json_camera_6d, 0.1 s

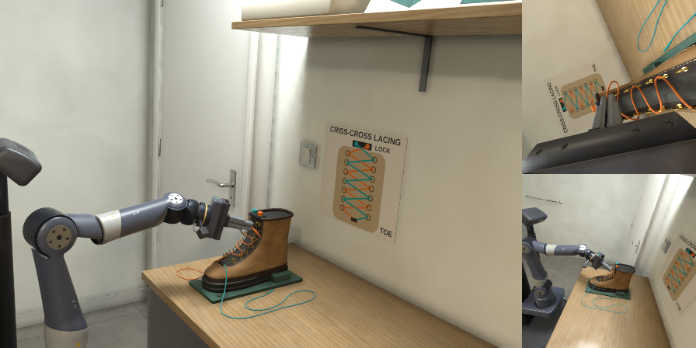R -36 148 1435, 94 24 25, -29 94 19, 2. Base. Camera 642, 6 -98 -21
{"arm": {"position": [-0.036, 0.148, 1.435], "rotation": [0.189, 0.250, -0.950, -0.292, 0.938, 0.189], "gripper": 0.002}, "base": [0.000, 0.000, 0.000]}

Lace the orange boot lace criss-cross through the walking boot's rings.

{"arm": {"position": [-0.032, 0.146, 1.434], "rotation": [0.146, 0.260, -0.955, -0.297, 0.932, 0.209], "gripper": 0.000}, "base": [0.000, 0.000, 0.000]}
